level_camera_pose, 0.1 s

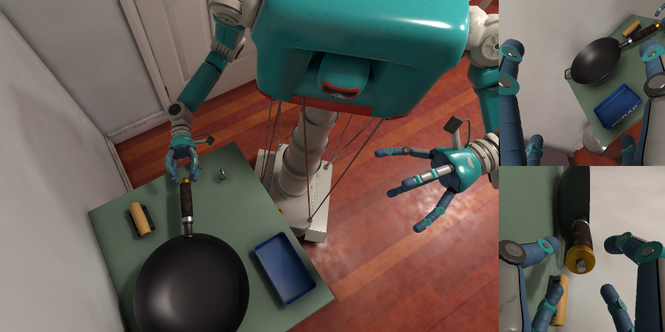R -179 812 353, 16 0 -99, -69 -71 -11, 61, tips 0 -37 123, 37 0 123, 0 37 123, -37 0 123. L 278 511 198, -90 34 -29, -35 -13 93, 126, tips 0 73 123, 73 0 123, 0 -73 123, -73 0 123. Camera 881, 1 90 43, 100 -1 0
R455703338516500401431429489061t500500500i500500500m500500500r500500500 L569628300410534471465487593126t500500500i500500500m500500500r500500500

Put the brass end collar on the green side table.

R456703335516500401431429489061t500500499r499500500
